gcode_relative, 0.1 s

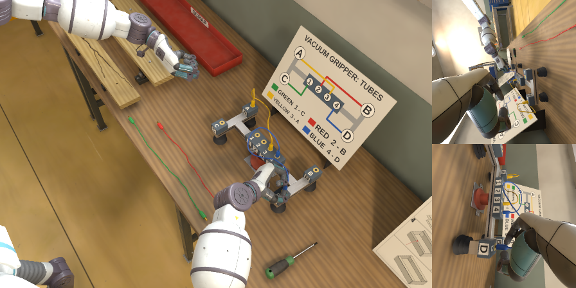R 840 -291 131, 64 -50 -59, 67 73 11, 7, tips 25 39 133, 26 79 135, 9 54 93. L 846 220 234, 80 -42 -42, 42 90 -11, 9, tips 24 -37 133, 26 -79 135, 9 -55 93. Camera 321 -635 1229, 32 46 -83, 82 -57 0

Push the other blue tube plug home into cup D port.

T1 G91 G1 X0.1 Y0.0 Z0.0 A0.0 B0.0 C0.0 S4.1
T1 M100 (thumb) -1.0 3.9 -0.1
T1 M100 (middle) 0.0 -0.7 -1.0
T2 G91 G1 X0.0 Y0.0 Z0.0 A0.0 B0.0 C0.0 S9.1
